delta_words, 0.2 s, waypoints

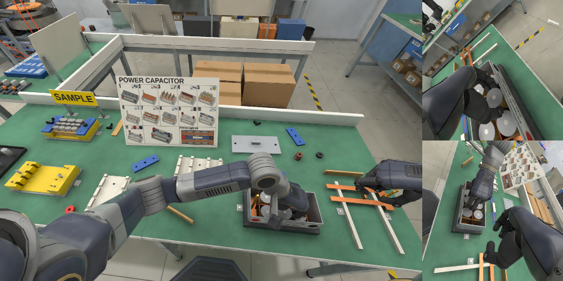R 406 440 180, 0 100 0, -86 0 51, 13, tips 17 27 106, 17 66 108, 6 44 74, -10 40 66, -22 40 59. L 230 570 184, 0 100 0, -99 0 11, 36, tips 16 -20 124, 24 -71 125, 6 -71 125, -10 -43 56, -22 -42 51. Base. Head 6 50. Camera 647, 0 77 64, 100 0 0

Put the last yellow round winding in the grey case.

R right 0 tipaway 0 open 1t501499500i500500500m500500500r500500499l500500500 L up 1 away 1 close 14t500499500i500500500m500500500r500500500l501501500 B500500501 E499499
